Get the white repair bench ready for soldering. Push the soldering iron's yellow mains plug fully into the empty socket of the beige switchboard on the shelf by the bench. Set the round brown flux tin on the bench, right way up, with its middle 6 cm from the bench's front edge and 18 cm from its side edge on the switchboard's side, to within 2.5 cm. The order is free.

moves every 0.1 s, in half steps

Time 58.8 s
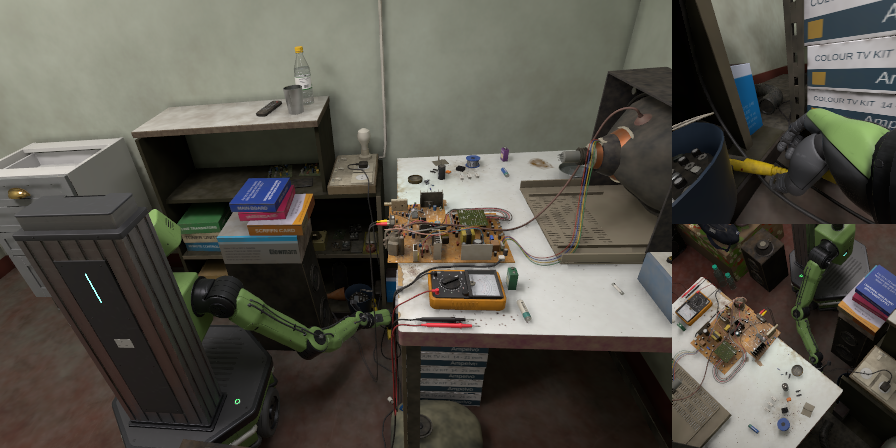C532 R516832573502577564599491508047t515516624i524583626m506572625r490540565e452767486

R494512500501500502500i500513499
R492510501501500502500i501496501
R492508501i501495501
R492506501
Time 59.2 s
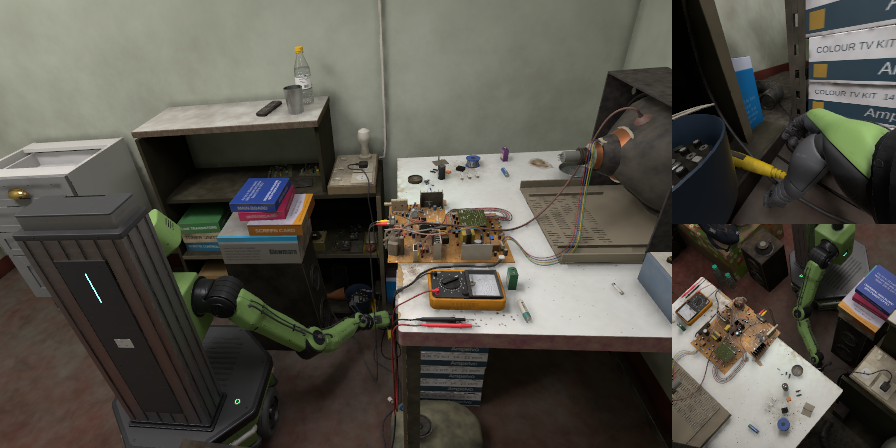C532 R515834573501577564599492508080t515499625i524596625m506594625r490540566e451768487

hold
R497502499500500500500
hold
hold
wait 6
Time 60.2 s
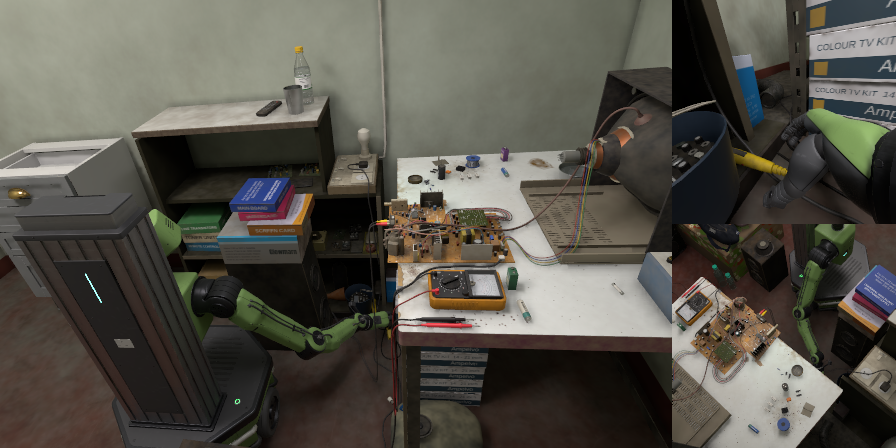C532 R514835573500577564599492508080t515499625i524595625m507594625r490540566e450768487

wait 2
R494498506489504499500t500507500i500491500m500492500
R485494513481510500500t500511500i500488500m500488500
R480490517475512502500t500510500i500488500m500488500
R478488511475512502500t500510500i500495500m500495500
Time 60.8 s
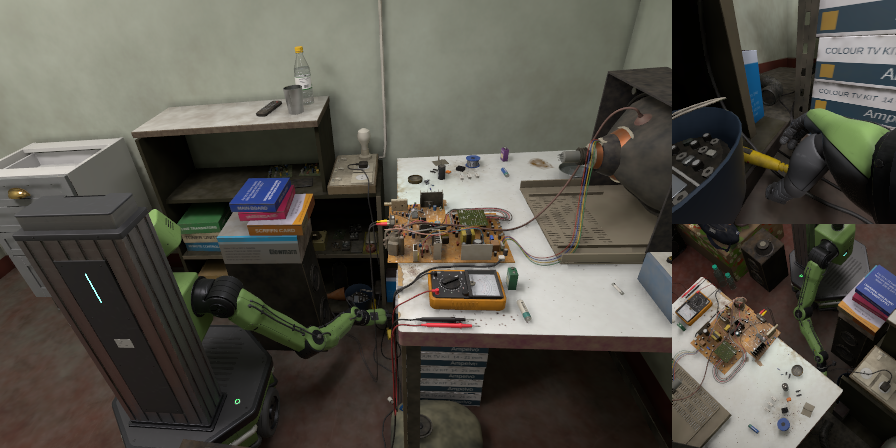C532 R512834575503582557600493505063t515507625i524585625m507585625r490540566e450769489

R480488509479508501500t500502500i500495500m500495500
R484492503484506501500t500502500
R490496503t500503500
hold
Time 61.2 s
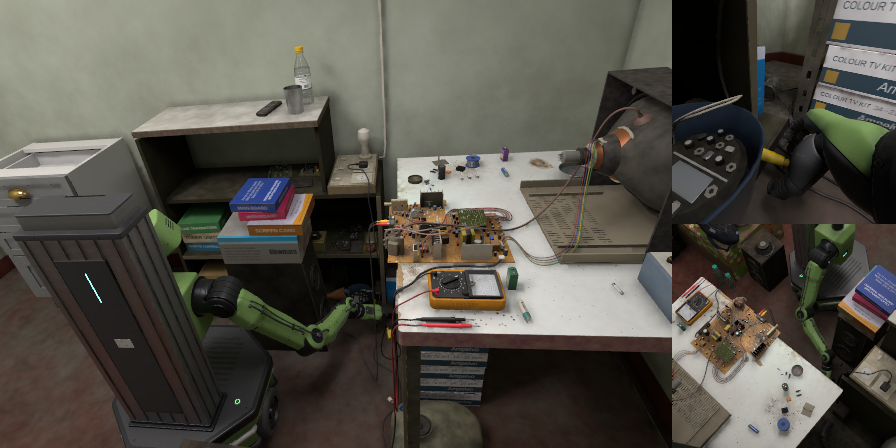C532 R509832576505590544600495499051t515513625i524579625m506579625r490540566e449770491

Rt500506499i500496499m500496499
Rt500501500i500499500m500499500
Ri500501500m500501500
hold
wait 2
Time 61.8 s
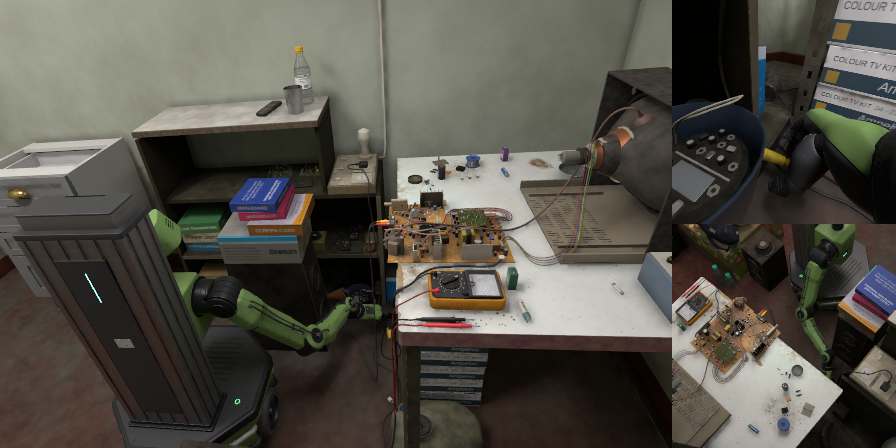C532 R509832576505590544600495500048t515515625i524578625m507579625r490540566e449770491

R501500504502500499500t500506499i500492500m500492500
R501498508506498500500i500490500m500490500
R501498510509498501500t500505500i500495500m500495500
R501500510511498501500t500503500i500496500m500496500
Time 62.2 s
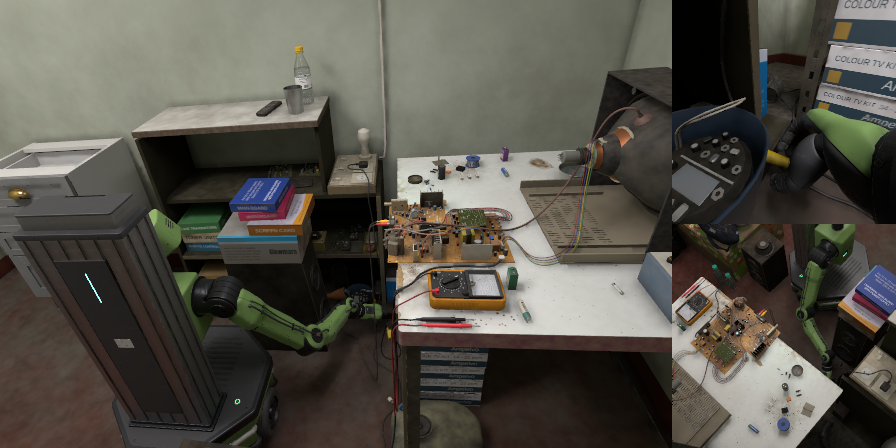C532 R509832577504588548600495500034t515521624i524570625m507570625r490540566e449770491

R502498512511498501500t500503500i500498500
R502498512511496501500t500504500
R501498510508496499500i500499500m500498500
R501498508506498500500t501511498i499495499m500494498r500501498
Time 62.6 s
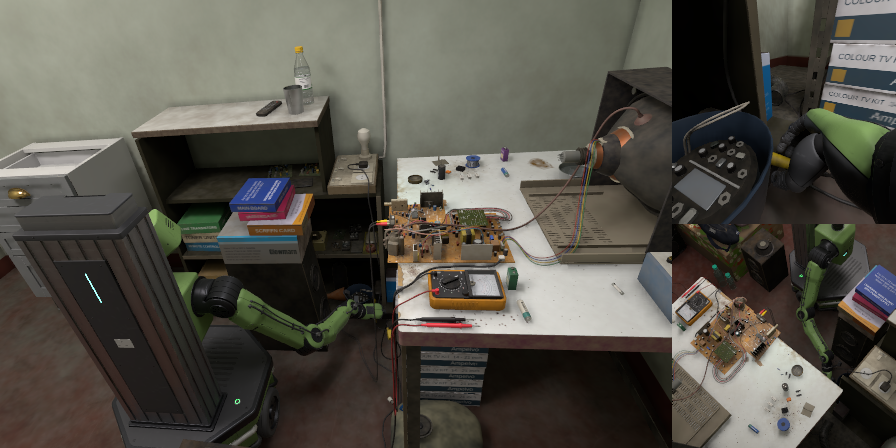C532 R509832580503584554600495502028t515525624i524568625m506568625r490540566e448770492

R499498504504500501500t500502500i500499500m500499500r500501500
Rt500498500i500501500m500502500r500500501
R500500500
hold
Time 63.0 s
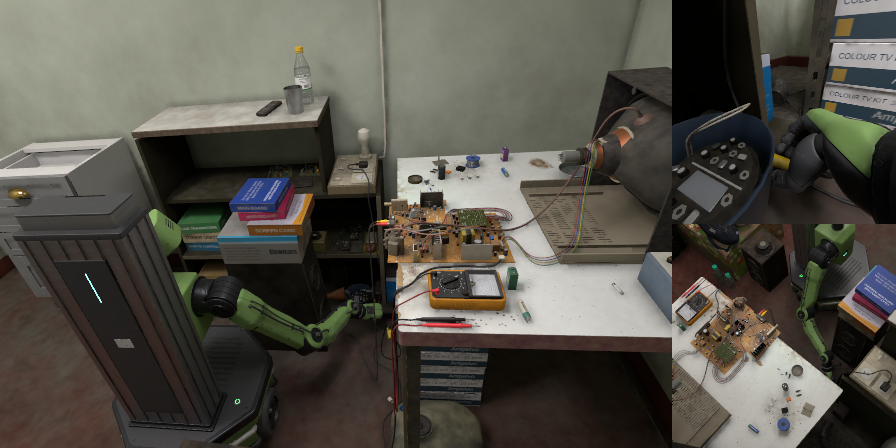C532 R509832581503583556600495502027t515526624i524567625m507568625r490540566e448770492

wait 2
Rt500504500i500496500m500496500
hold
Rm500496500
Rt500503500i500496500m500496500
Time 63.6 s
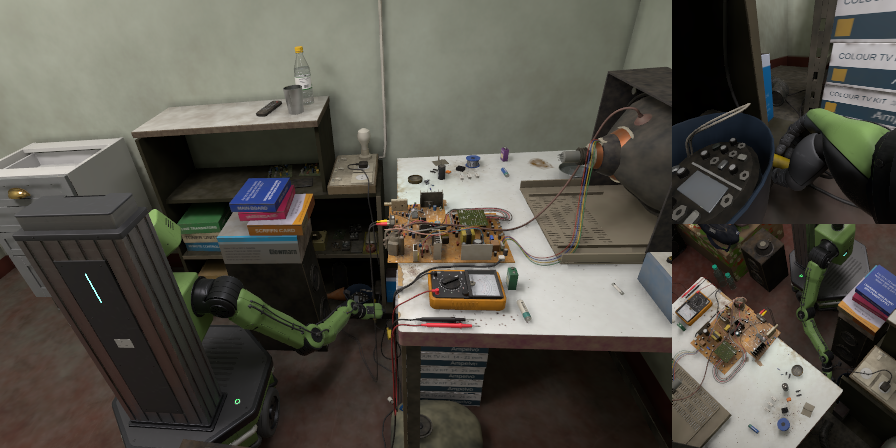C532 R509832581503583555600495502021t515529624i524564625m507565625r490540566e448770492

Rt500503500m500496500
Ri500496500m500496500
Rt500500501i500496500m500501500
Ri499500500m500499500
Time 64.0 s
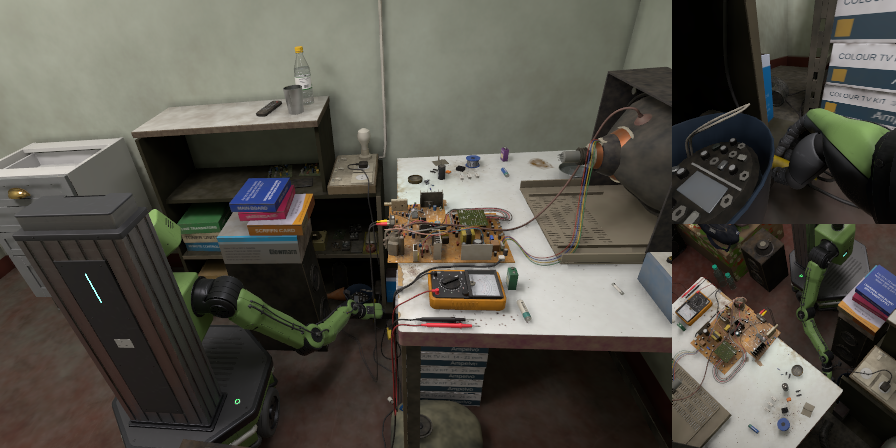C532 R509832581503583555600495502016t515530624i524561625m507562625r490540566e448770492

Rt500508498i499498499m499496499r500500499
Rt501516495i499494498m499492497r500500497
Rt502520493i499491497m499491496
Rt502518494r500500497
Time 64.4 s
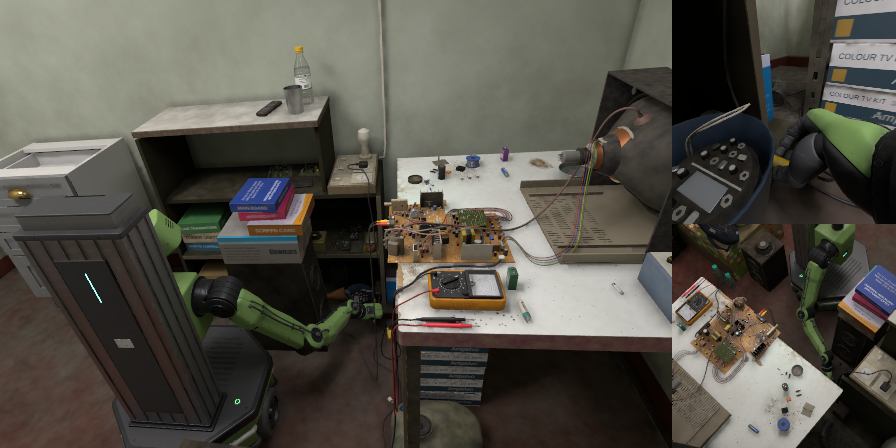C532 R509831581503583555600495502013t516533624i523560625m506561625r490540564e448770492

Rt501518494i499490497m500489496r500500497
hold
Rr500500497
Ri498492497
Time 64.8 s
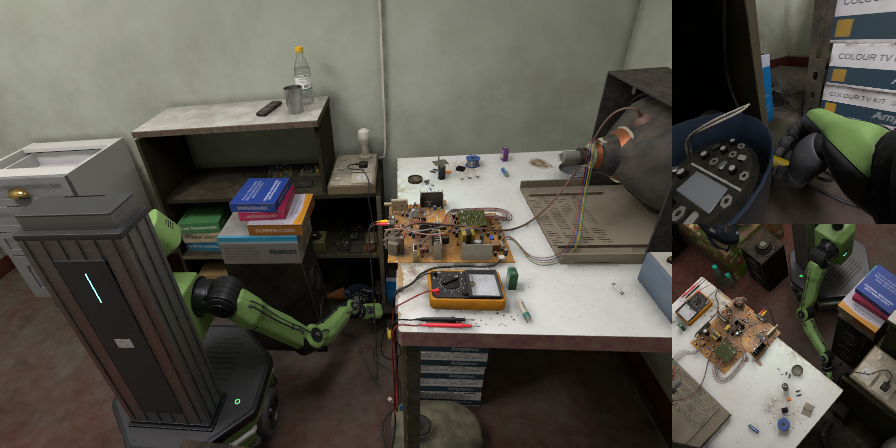C532 R509831581503583555600495502012t516532624i524559625m507560625r490540559e448770492

Rr500501497
R501498497
R501498491
R503498482r500501498
R503496476499500498500
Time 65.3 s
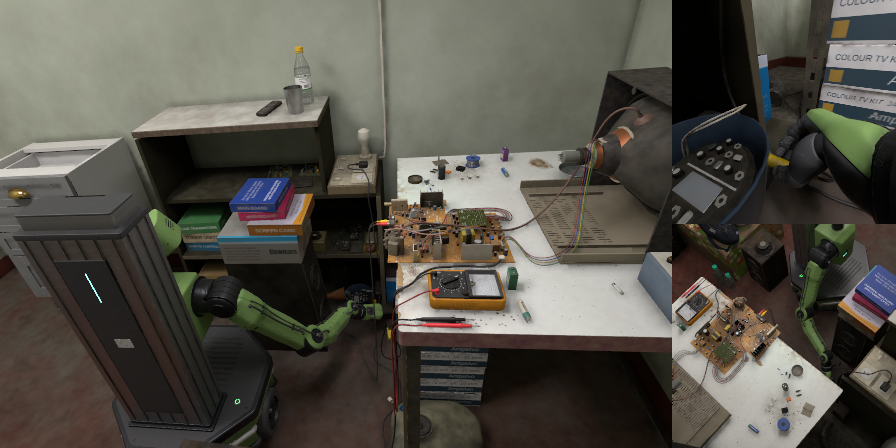C532 R510831579503583555600495502012t516532624i523559625m506560625r490541557e449769490

R502496474
R501498472t501519493r500501499
R501500472
R501500472
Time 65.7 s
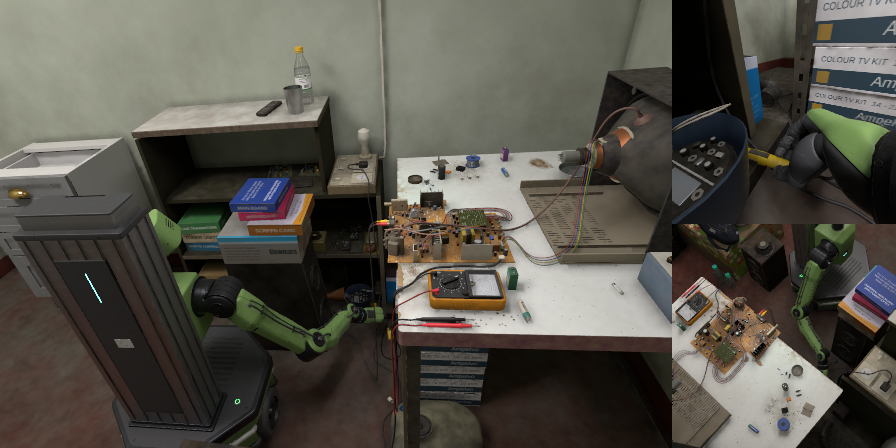C532 R510831574504583555600494502012t516532624i523559625m507560626r490542555e451768484

R499500473
R499500473
R501500477
R500500481
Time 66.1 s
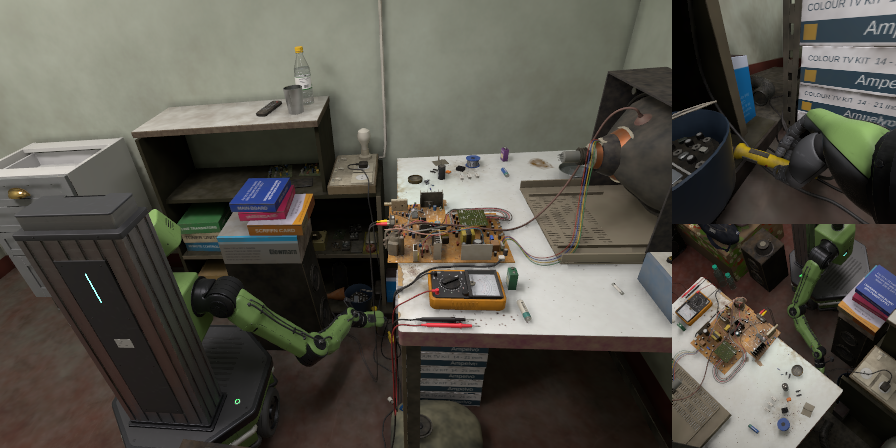C532 R510831568504583555600494502012t516533624i523559625m507560626r490543555e453767478

R500500487
R500500494
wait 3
Rt502526489i498489496m499485492r500500501
Rt502528488i498488496
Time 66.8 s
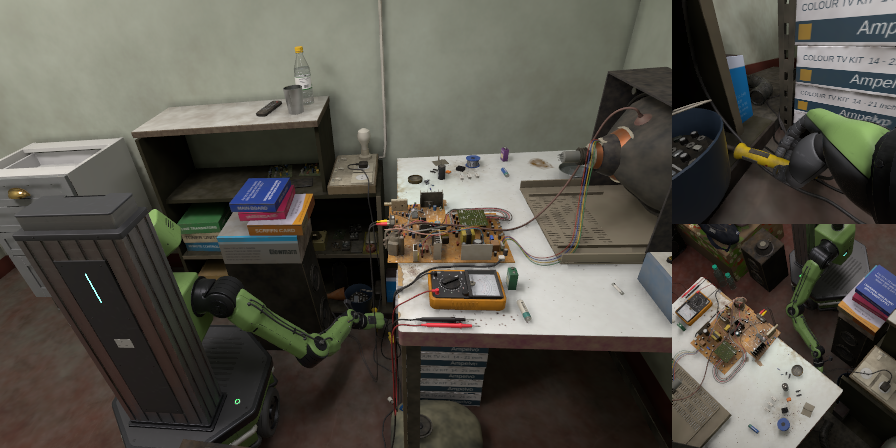C532 R510831566504583555600494502012t516533624i523559625m507560626r490543556e453766477

R501494496t502529487i498487495m499483491
R501490489502500499500
R501488483503500501500
R501490479503502501500
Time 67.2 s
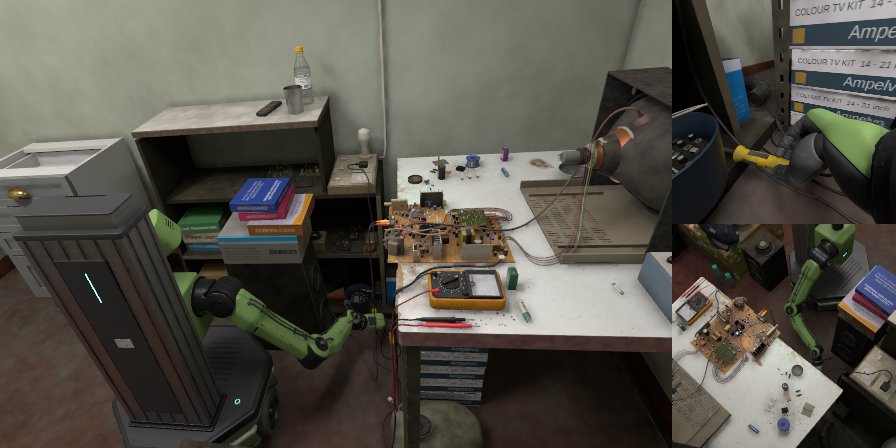C532 R510829563504583556600494502011t515533624i523558625m509560625r490543556e454764474

R503490476503502501500
R500492475503502503500
R501492477505500503500
R501494477503500503500
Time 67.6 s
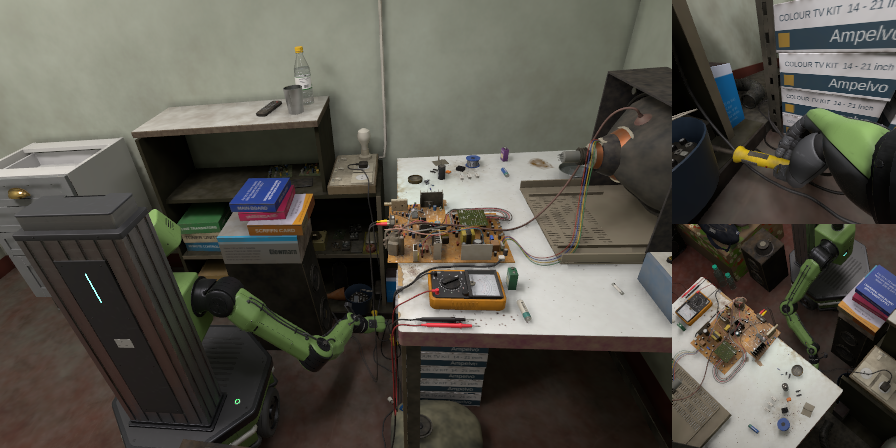C532 R510828559503581558600496501011t515533624i523558625m509560625r490543556e457760469

R502496480503500503500
R499498485503502503500
R499498492
hold
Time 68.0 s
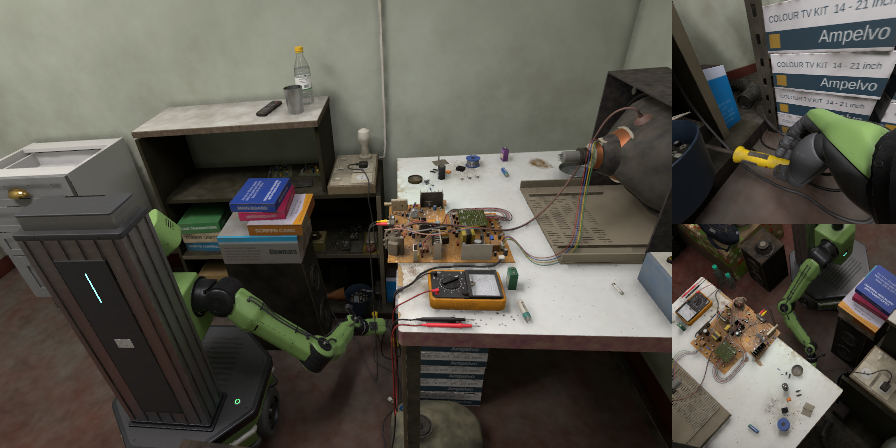C532 R510827556502580560600498500011t515533624i523558625m509560625r490543556e459758466

hold
Rt504529488i498489496m496482491
hold
hold
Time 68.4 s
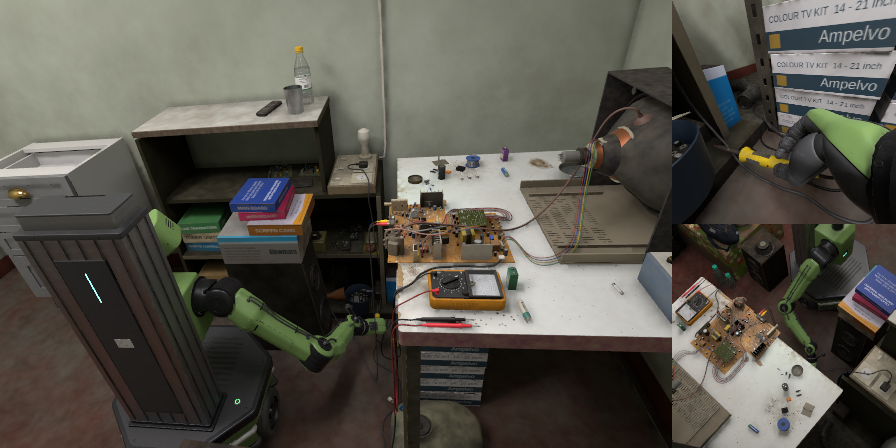C532 R510827556502580560600498500008t516535624i523556624m502560626r490543556e459758466

hold
hold
Rt501526488
hold
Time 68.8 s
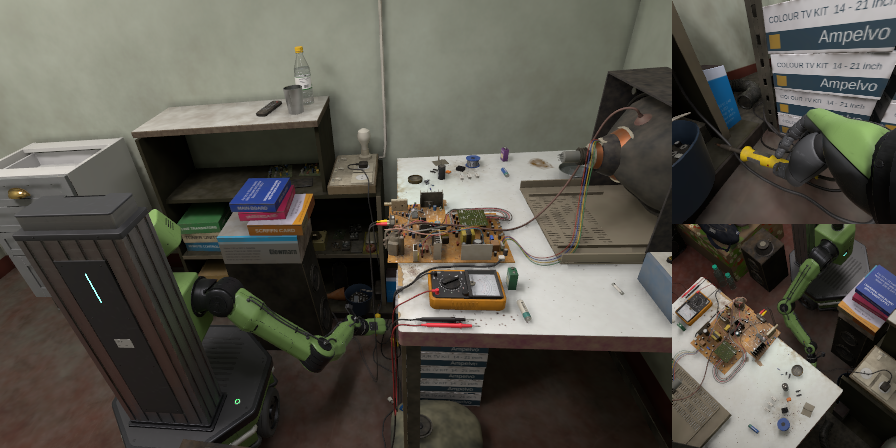C532 R510827556502580560600498500007t517536623i523556624m501560626r490543556e459757466

hold
R500508500501502502500t499525489m504482490
R500518500503504503500t498521491i499492497m504485492r500500499
R500526500504504505500t497518493i499494498m503486493
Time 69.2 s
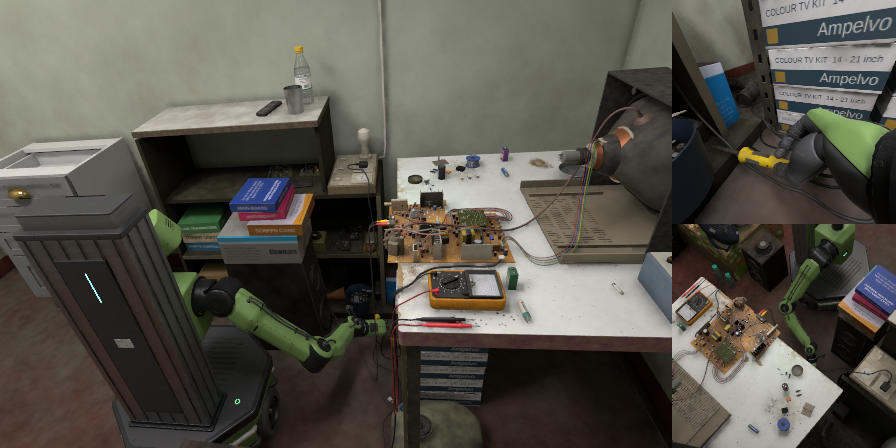C532 R510829556501580561600499499008t517536623i523556624m505561626r490543556e458759466

R502528499504502505500t496515494i499496498m501487493
R500530500504500505500t496512496i499498499m501489494
R500530500506500504500t497508497i500501500m500490495
R500528500506500504500i500502501
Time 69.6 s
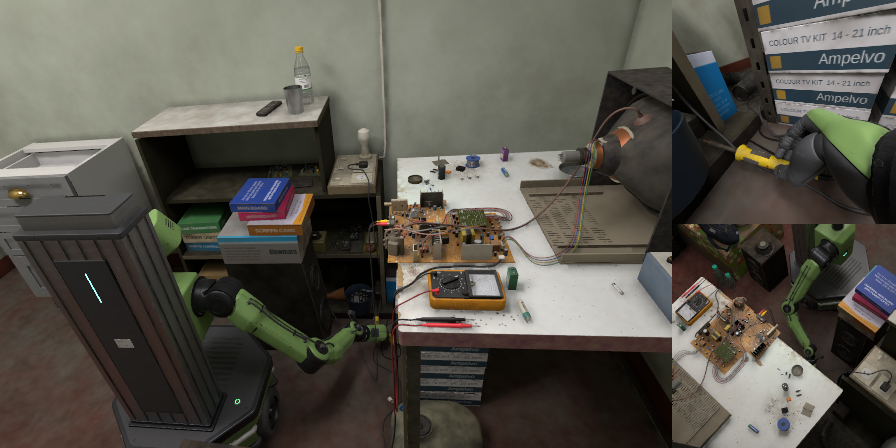C532 R510836556498577564600503498009t514534624i523556624m506561626r490543555e455763469

R502524499
R500520500503500501500t502510498i500498500m500493498
R500516500
R499510498501500502500t502512497i499496499m499492497
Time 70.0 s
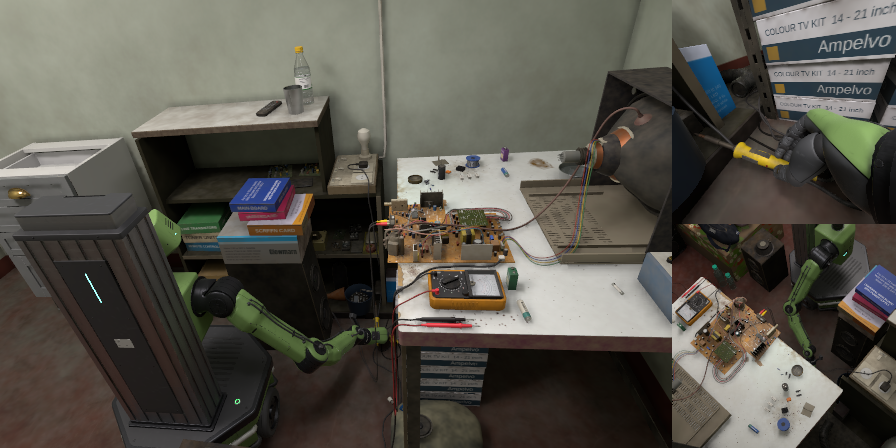C532 R511839556497576565600505499010t515533624i524557625m507561626r490543555e453766471

hold
Rt501507498i500498500m499494498r500500502
Rr500499503
Rr500499504
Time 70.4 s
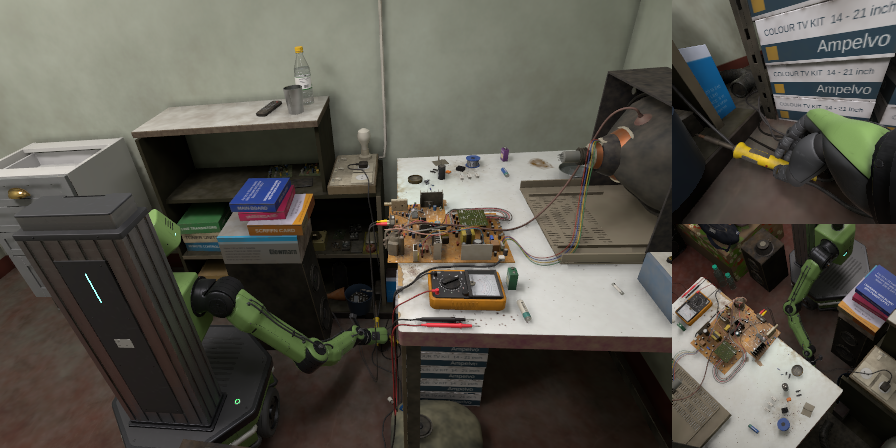C532 R511839556497575566600505499011t515533624i524557625m506561626r490542558e453766471

hold
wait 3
Ri499498499r500499501
Rt500502499i500503500m500499498r500499502
Rt500493500i501512500m500508499r500499505
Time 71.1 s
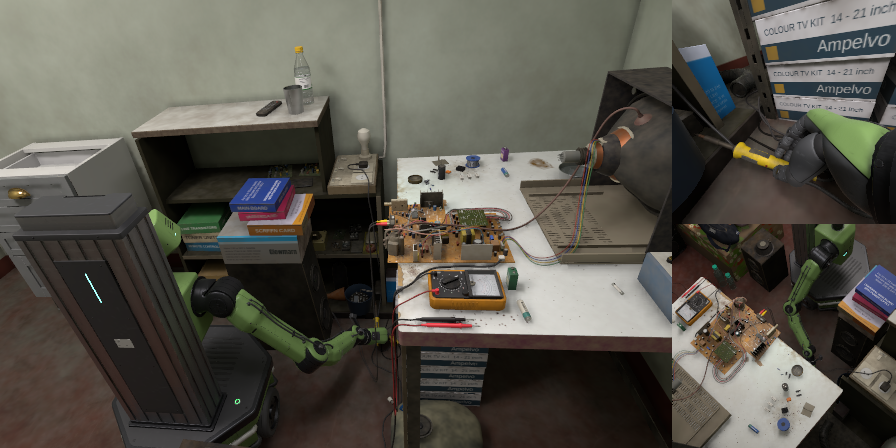C532 R511839556497575566600505499013t515532624i524558625m506561626r490541561e453766471

Rt500487500i501515500m500513499r500499505
R498504501500500500500t499487500i500514500m500513500
Rt500492500i499508500m500510500r500500502
Rm500506500
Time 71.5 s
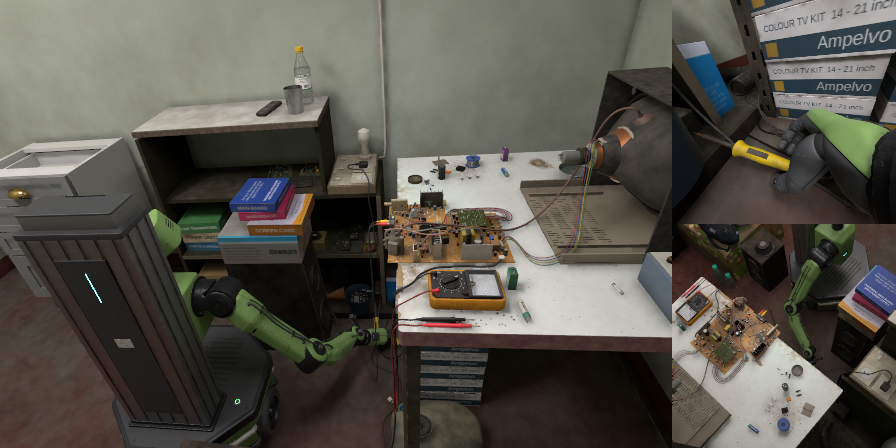C532 R510840556497576565600505499041t515519624i524574625m506576625r490540566e452766471

R500498500
hold
Rt500501500
Rm500499500
hold
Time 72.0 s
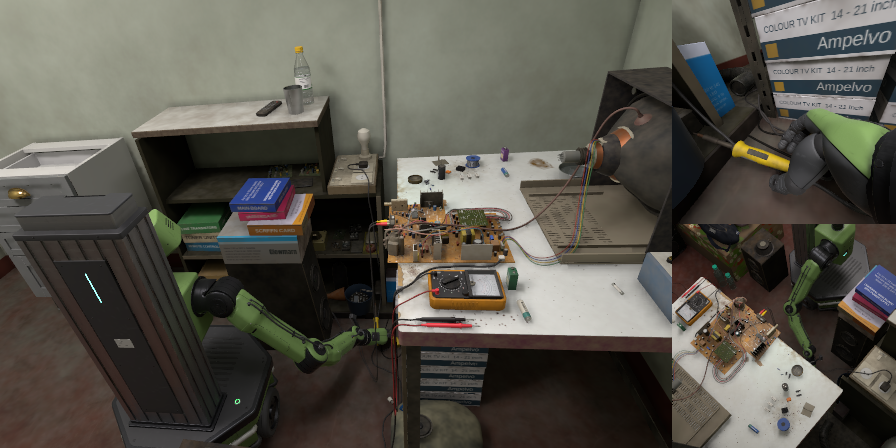C532 R510840556497576565600505499042t515519624i524574625m506578625r490540566e452766471

Rm500498500
R501500502497500499500t500502500i500498500m500496500
R503498510492502496500t500504500i500499500m500499500
R502498520485506492500t500509499i500496500m500497500r500500498
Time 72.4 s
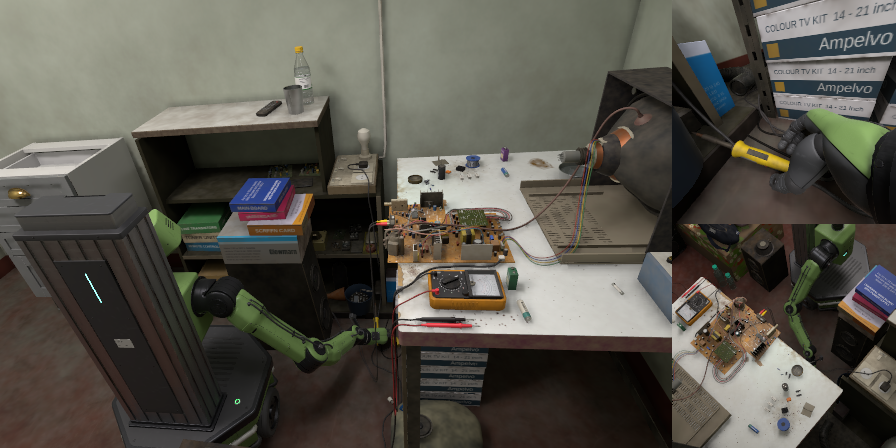C532 R511840556498577564600504498039t515520624i524574625m506574625r490540566e452766472

R501496529476508491500t500502500i500499500m500499500r500500499
R499494530470508491500t500505499i500496500m500495499r500500499
R497490528470506493500t500496500i500501500m500499500r500500501
R494488525473504496500
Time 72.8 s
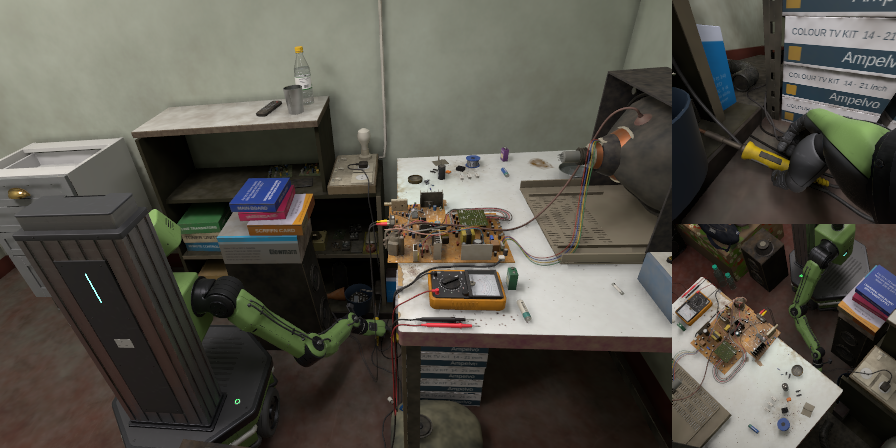C532 R511839561505587550600498493030t515526624i524570625m506571625r490540565e450769481

R492490520479504499500
R494492513485502501500
R496496506492500501500
R499498503
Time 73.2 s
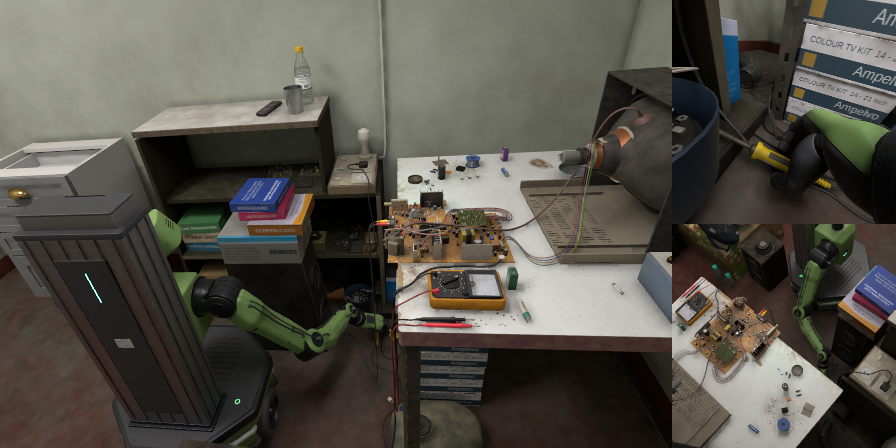C532 R510837564507593537600496491035t515522624i524572625m506572625r490540566e449770486

R500500500500500500500
hold
R500500500
hold
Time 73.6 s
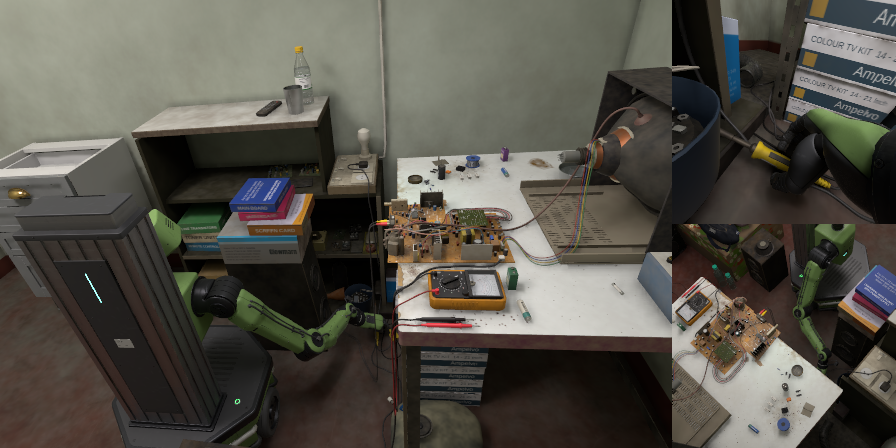C532 R510837564507593537600496491035t515522624i524572625m506572625r490540566e449770486

Rt500504500i500496500m500495500
hold
Ri500496500m500495500
Rt500503500i500496500m500495500
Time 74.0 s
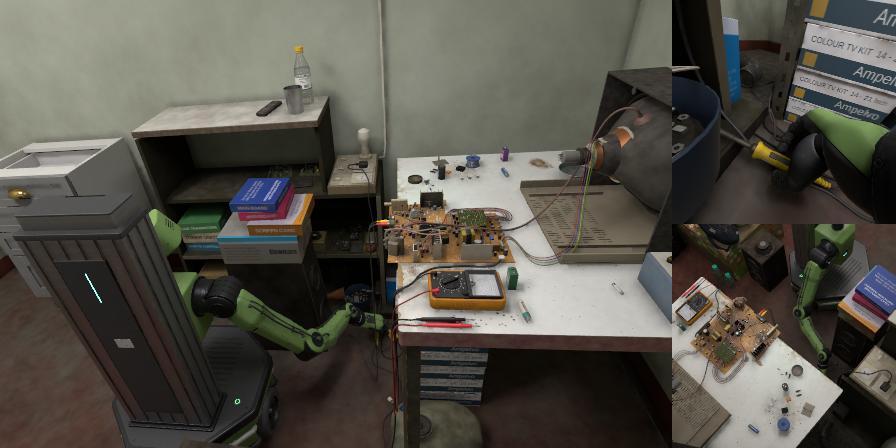C532 R510837564507593537600496491027t515526624i524569625m506567625r490540566e449770486

Ri500496500m500496500
Rt500503500i500496500m500495500
Rt500503500i500496500m500495500
Ri500496500m500495500
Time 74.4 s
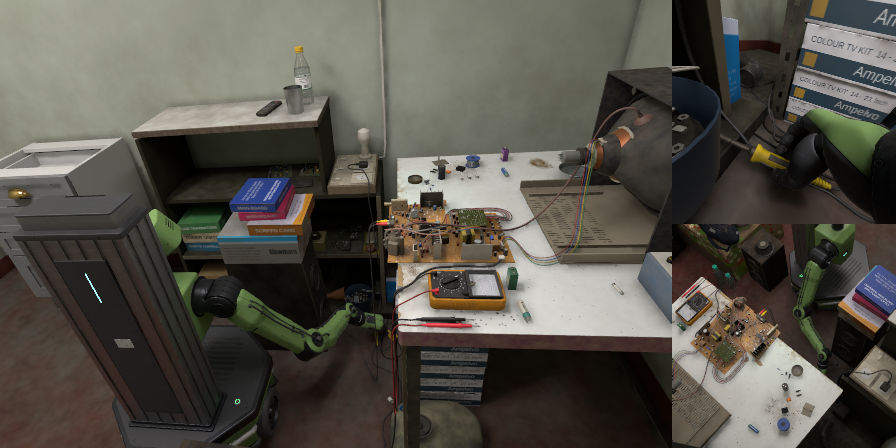C532 R510837564507593537600496491019t515528624i524563625m506561626r490540566e449770486

Rt500498500i500496500m501500500
Ri500495500
Ri500495500
Ri500495500
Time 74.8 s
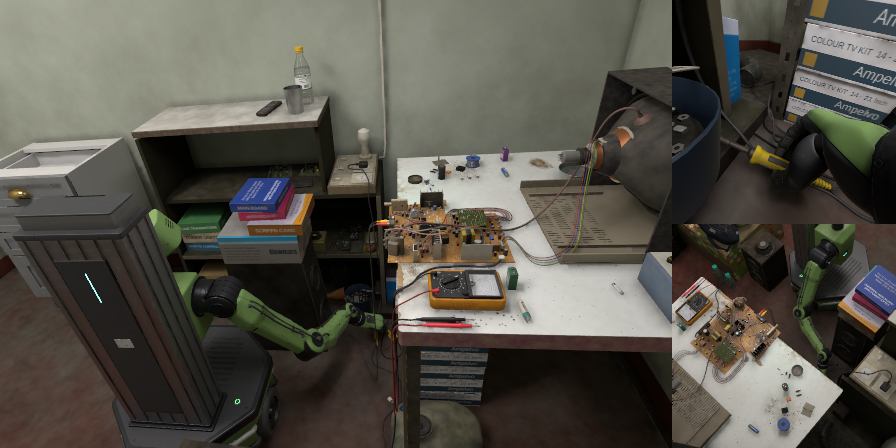C532 R510837564507593537600496491019t515526624i524558626m507562625r490540566e449770486

Rt500504499i500499499m499498499
Rt501511498i499496498m499494498r500500498
Rt501517496i498494497m499492497r500500497
Rt501517495i498492497m500492497
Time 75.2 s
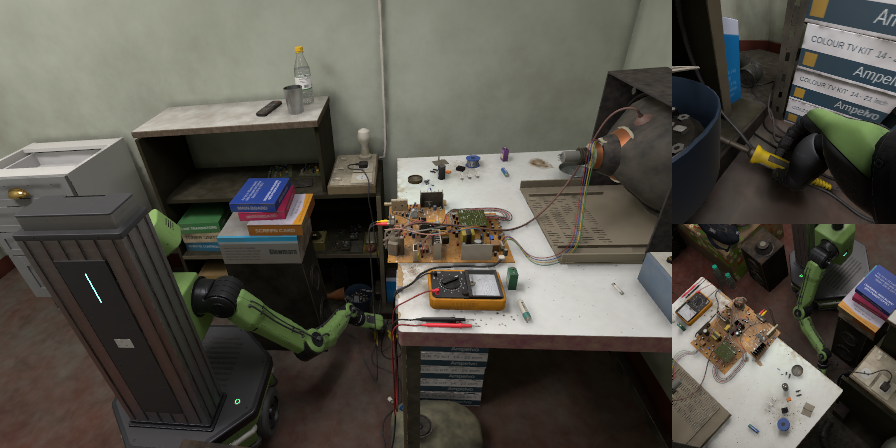C532 R510837564507593537600496491014t515529624i523558625m506559625r490540563e449770486

Rr500500497
Rr500500497
Rt501516496
Rr500500497
hold
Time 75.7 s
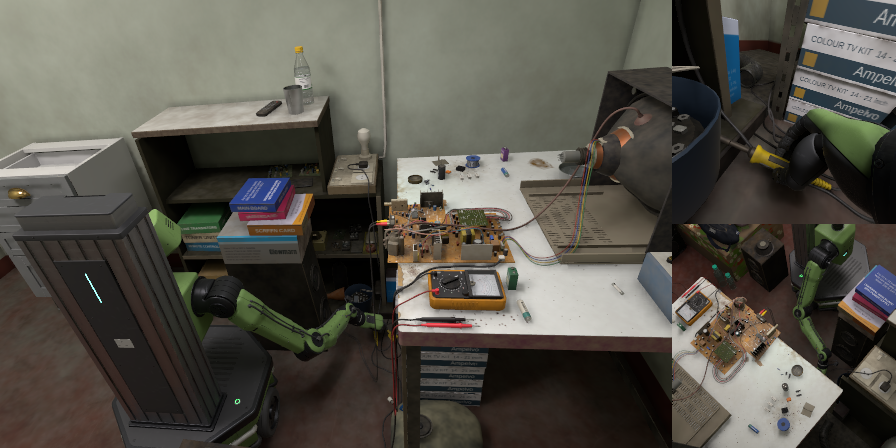C532 R510837564507593537600496491014t515529624i523558625m507559625r490540560e449770486

R501496497
R501486491499502498500t501517495i499491497m499492497r500501498
R500474481501504496500
R499468465500506494500
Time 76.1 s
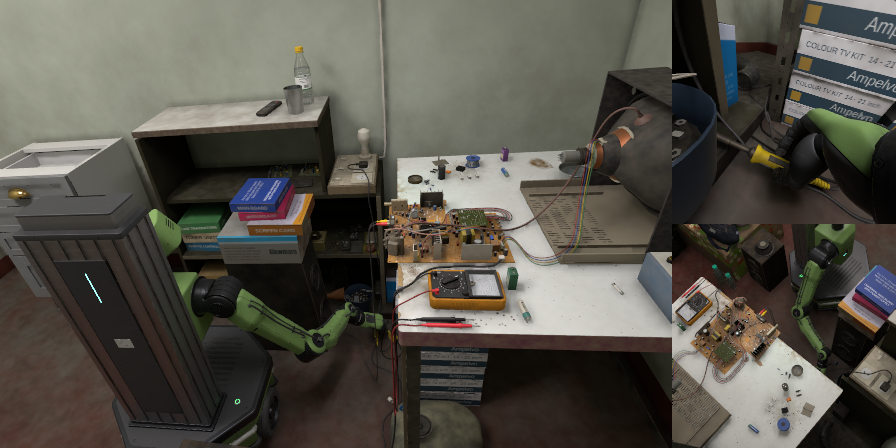C532 R510835563508593537599495490014t515529624i524557625m506559625r490541557e451768483

R496468449500506494500m500491496r500501499
R494472437500506494500
R490478432501508496500
R484484432499510496500
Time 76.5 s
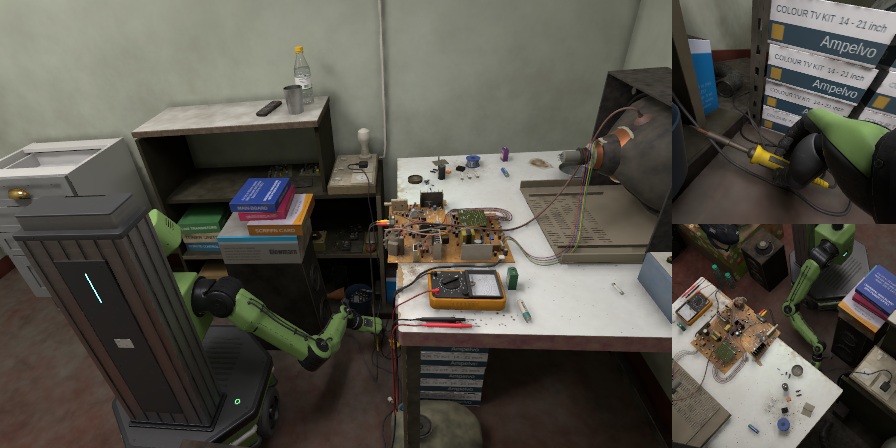C532 R509829550514592536598491485014t515529624i524557625m507559625r490542556e456762469

R476490434496512499500
R464496440494516502500
R452500444495522504500
R449504447495528504500
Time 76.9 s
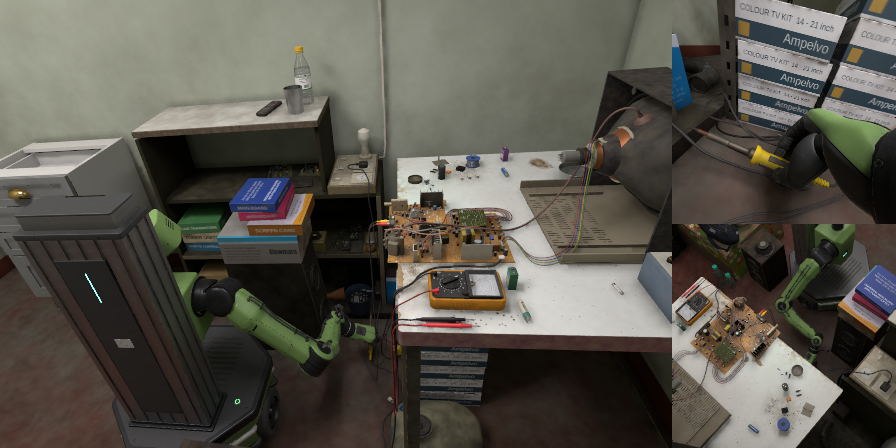C532 R503827538517593533597490476014t515529624i524557625m507559625r490542556e458756460

R449510447496534506500
R452514449496536506500
R453516448496538506500
R455512447495538504500
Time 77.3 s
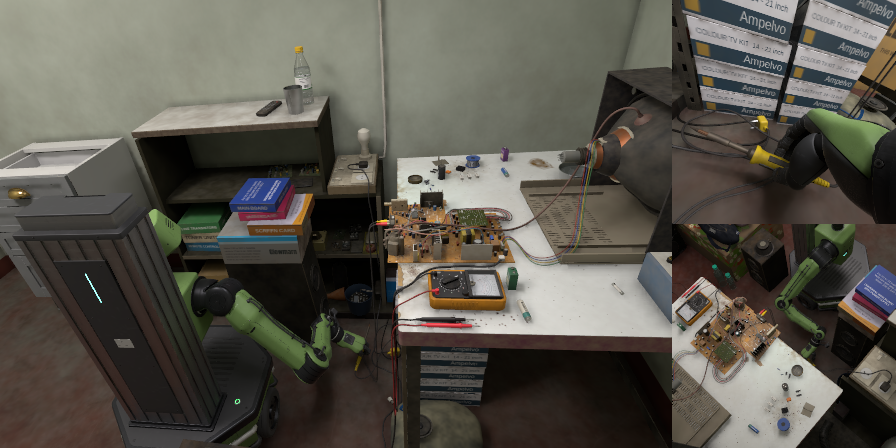C532 R493829527522594525588492454014t515529624i524557625m507559625r490542556e453760457

R456510449494538502500
R453508448492538502500
R450506451492536502500
R450508449492536501500
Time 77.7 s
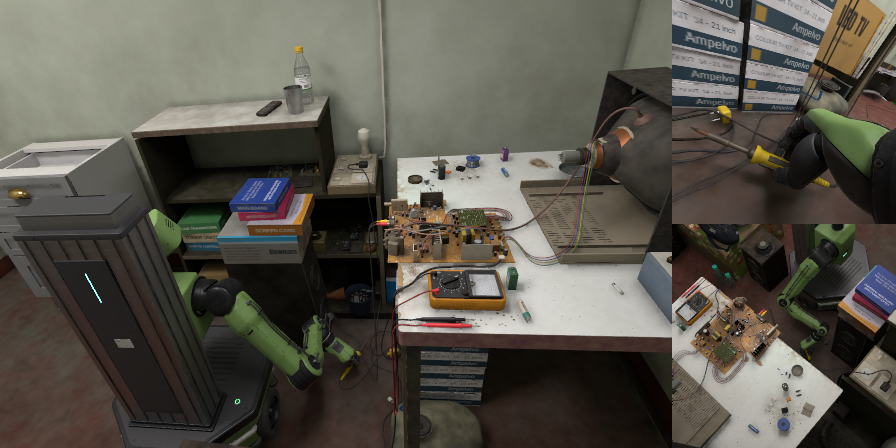C532 R482831514526596514570491429014t515529624i524557625m507559625r490542556e447766456

R452510450492534501500
R457514457494532500500
R462514466496526501500
R468514475496520501500
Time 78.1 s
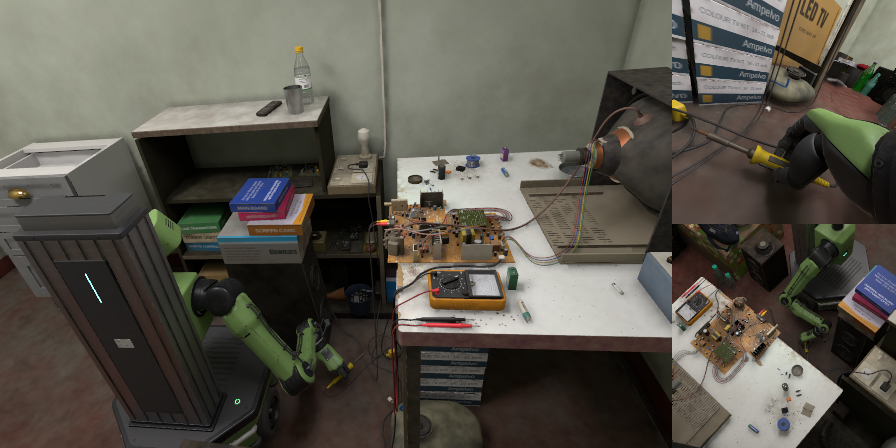C532 R474833505528596504554488417014t515529624i524557625m507559625r490542556e441770455

R477510482498514501500
R489506491498508501500
hold
hold
